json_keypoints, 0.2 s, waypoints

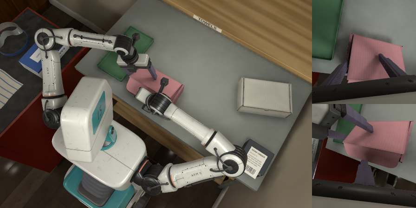R 313 -12 139, 22 47 -85, 11 -88 -46, 0. L 419 57 109, 14 -22 -97, 35 -90 25, 100. Base. Camera -35 -298 1204, 31 20 -93, 53 -85 0
{"right": {"points": [287.0, -67.9, 241.5, 312.4, -2.7, 143.5, 314.5, -20.3, 134.3]}, "left": {"points": [402.3, 82.7, 225.3, 439.8, 2.4, 124.5, 398.0, 110.7, 94.1]}, "base": [0.0, 0.0, 0.000]}

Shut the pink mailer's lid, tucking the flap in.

{"right": {"points": [294.5, -68.7, 222.9, 318.9, -1.4, 125.8, 321.7, -22.8, 114.7]}, "left": {"points": [401.6, 82.6, 222.4, 439.8, 3.7, 120.9, 397.3, 111.4, 91.5]}, "base": [0.0, -0.1, 0.000]}
